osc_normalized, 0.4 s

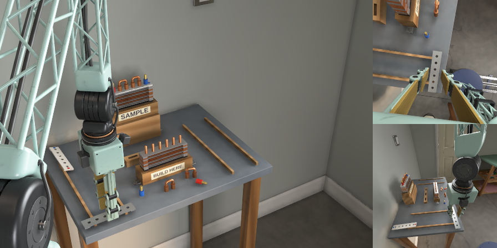R 443 -307 846, 0 0 -100, -100 -1 0, 44. Base. Camera -597 18 1795, 74 -41 -53, -49 -87 -1

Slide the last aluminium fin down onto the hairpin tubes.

[0.003, -0.001, -0.072, 0.000, 0.000, 0.000, 0.50, 0.000, 0.000, 0.000]
